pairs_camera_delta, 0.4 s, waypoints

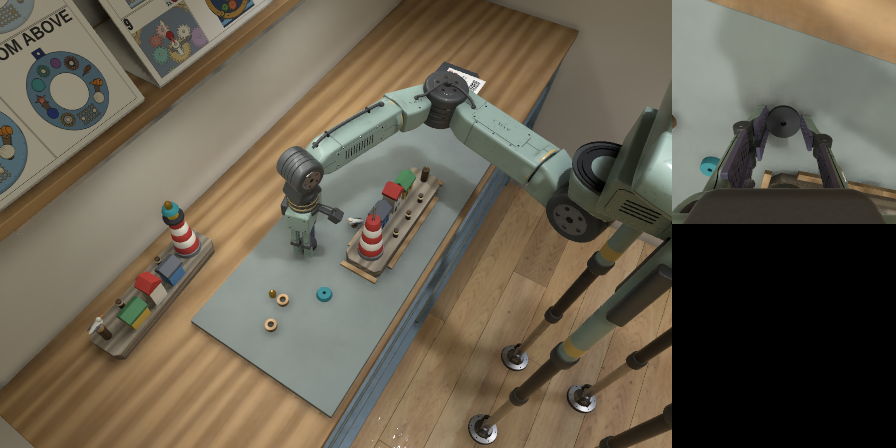R -67 37 1126, 1 57 82, 31 -78 54, 42. Base. Camera 977, -1 -57 -82

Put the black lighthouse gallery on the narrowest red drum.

position x=+33 y=-74 z=-119 rotation rx=+0.0 ry=-0.1 rz=+0.0 grip=-11 | base forward=+0 left=+0 turn_left=+0.0
